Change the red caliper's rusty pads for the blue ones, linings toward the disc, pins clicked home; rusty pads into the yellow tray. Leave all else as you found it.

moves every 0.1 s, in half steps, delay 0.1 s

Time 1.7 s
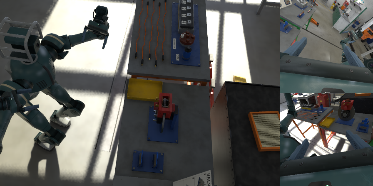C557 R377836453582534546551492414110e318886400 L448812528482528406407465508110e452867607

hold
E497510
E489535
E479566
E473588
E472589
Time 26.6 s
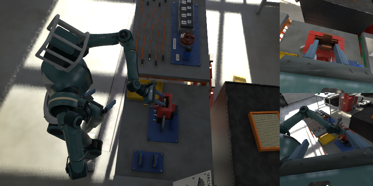C557 R472796434553534578584492446110e442846360 L552862469582557494492500400047e493816545

L500500500500500500460
L500500500500500500460
L500500500500500500460
hold
L500500500500500500460
L500500500500500500466
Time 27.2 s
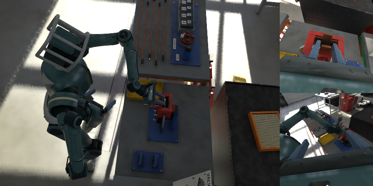C557 R472796434553534578584492446110e442846360 L552862469582557494492500400030e493816545

hold
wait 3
L500490500
L500474500
L502448500
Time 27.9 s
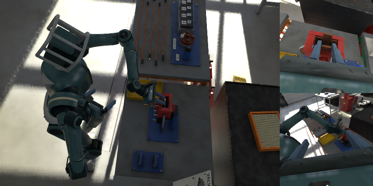C557 R472796434553534578584492446110e442846360 L552862469582557494492500400029e493816545

L500428500
L500416500
L500412502
L497420510500500500500
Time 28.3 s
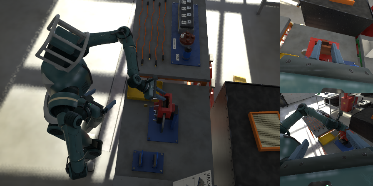C557 R472796434553534578584492446110e442846360 L552849469582557494492500400029e492810546

L493434523500500502500
L483460553499500508500e487472552
L474484580500500512500
L467504601502500514500
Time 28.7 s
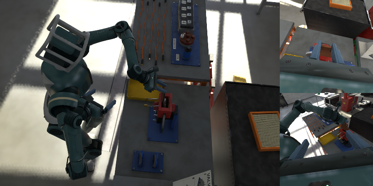C557 R472796434553534578584492446110e442846360 L550836474580560493492500400029e489803552

L464512608502500516500
L462518606500500518500
L461524600500500518500
L459540586502500518500
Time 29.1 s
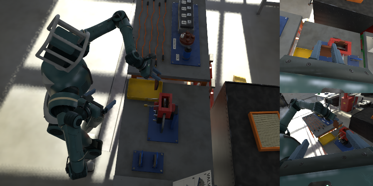C557 R472796434553534578584492446110e442846360 L542838498572569493491500400029e484804577

L455556573502500518500e475522568
L453574557502500518500e479526555
L451588545501500520500e484530545
L450598535501500520500
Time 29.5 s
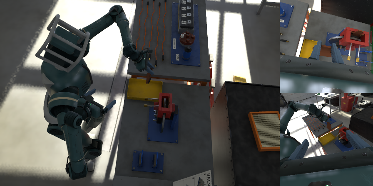C557 R472796434553534578584492446110e442846360 L534848511564576494491500400029e480808587

L450600533503500520500
L448602531502500518500
L448600531502500518500
L448600531503500520500e489540526
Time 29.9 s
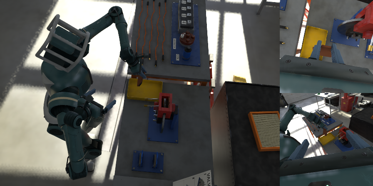C557 R472796434553534578584492446110e442846360 L524869518553584495491500400029e478817594

L450598531503500520500e489542524
L451596529500502518500e487540522
L453590528500502516500
L464568521502500512500
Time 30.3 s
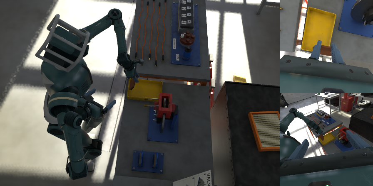C557 R472796434553534578584492446110e442846360 L514890525542591496490500400029e476826599

L478542513501500508500
L489518506
L496504503500500502500
hold
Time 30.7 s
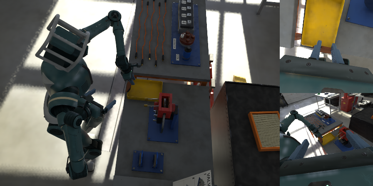C557 R472796434553534578584492446110e442846360 L509901528536593496490500401029e474831602

hold
hold
hold
L500508500
L502522500
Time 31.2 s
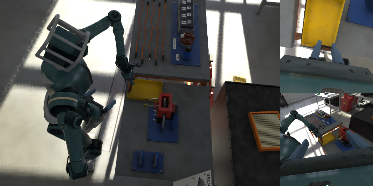C557 R472796434553534578584492446110e442846360 L509901528536593496490500400029e474831602

L504544499
L508556499e510524487
L518556498
L532546496
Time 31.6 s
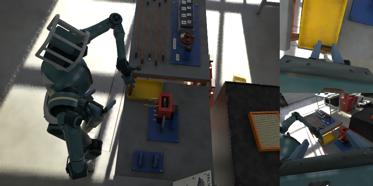C557 R472796434553534578584492446110e442846360 L511912528536593496490500400029e476836599

L544538496
L552532495
L548544498
L540554499
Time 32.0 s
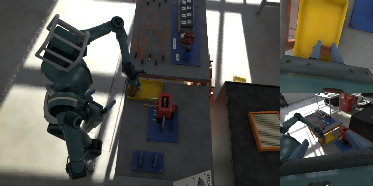C557 R472796434553534578584492446110e442846361 L521917527537593496490500400029e478838596

L530562498
L520566499e515528474
L522546499
L514532500
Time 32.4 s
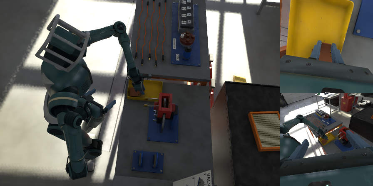C557 R472797434553534578584492446110e442846360 L528928526535593496490500400029e481844591

L508516501
hold
hold
hold
L500500500502500500513
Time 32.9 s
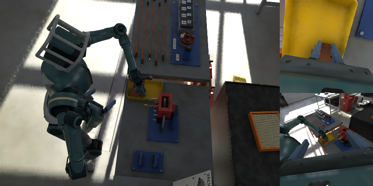C557 R472796434553534578584492446110e442846360 L529931526535593496490500400029e482846589

hold
hold
hold
L500494500500500498500
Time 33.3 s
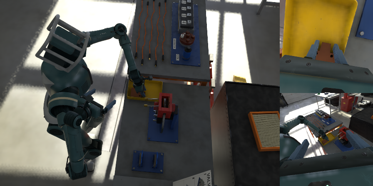C557 R472796434553534578584492446110e442846360 L529931526535593497490500400042e482846589

L500482500499500496500
L502460500499500494500
L505436495499500490500
L511418490498500486504e498458512
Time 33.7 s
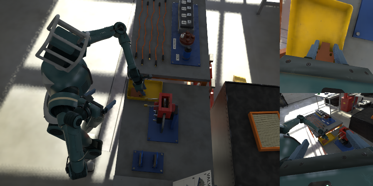C557 R472796434553534578584492446110e442846360 L530926526539592497490500400042e482844590

L516408484498500484500
L523404477498500484500
L530400470500500484500
L536398465500500484500
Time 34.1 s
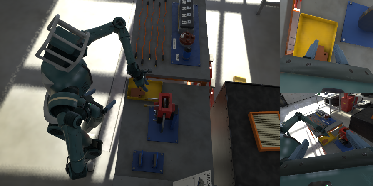C557 R472796434553534578584492446110e442846360 L533906522549587495490500400046e481836592

L535398461498500484500e513454478
L537400463498498482500e514452472
L535398463500498482500
L535398463500500484500
